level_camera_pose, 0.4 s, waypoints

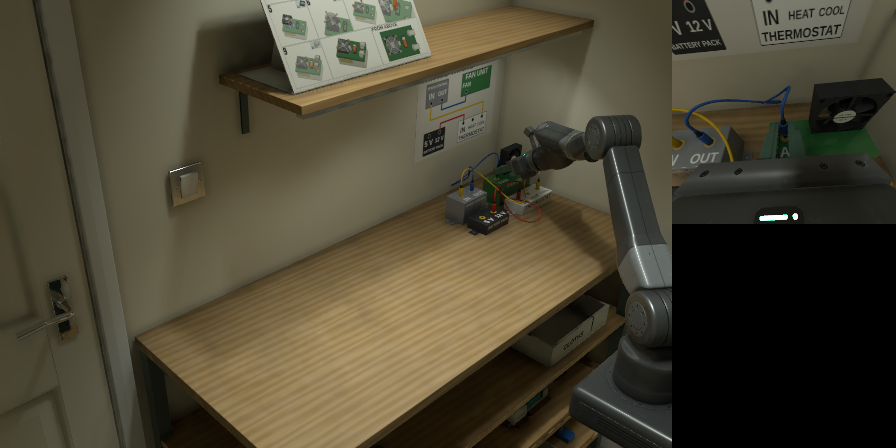R 509 913 2037, -58 51 63, 74 0 68, 11. Base. Camera 1021, 0 48 88, 100 0 0
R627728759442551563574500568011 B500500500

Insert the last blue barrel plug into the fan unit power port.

R627731759442551563574500568000
